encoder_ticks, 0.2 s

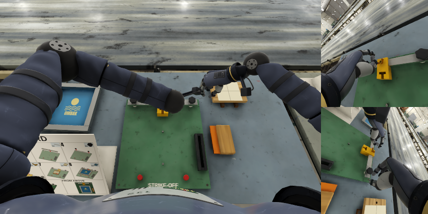R joints 44 48 -55 93 87 -62 -48, 512 -186 138, 0 0 -100, 23 97 0, 5, tips 15 33 125, 16 60 126, 6 44 74, -10 40 66, -22 39 60. L joints 78 8 -116 98 40 -88 130, 483 6 103, 3 1 -100, -91 -42 -4, 0, tips 33 -78 94, 29 -110 121, 5 -40 64, -10 -38 59, -22 -38 55. Torso joints 859. Base. Head 2 60. Camera 118 2 704, 50 2 -87, 3 -100 0
2544,2590,1426,3102,3041,1341,1500,5,15,33,125,16,60,126,6,44,74,-10,40,66,-22,39,60,2934,2137,724,3166,2503,1044,3528,0,33,-78,94,29,-110,121,5,-40,64,-10,-38,59,-22,-38,55,859,0,0,2048,2070,2730

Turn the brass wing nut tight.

2544,2590,1426,3101,3041,1341,1499,5,15,32,125,15,61,125,6,44,74,-10,40,67,-21,39,60,2923,2136,722,3223,2490,1030,3532,0,32,-78,94,29,-110,121,5,-40,63,-10,-38,58,-22,-38,55,859,0,0,2048,2068,2728
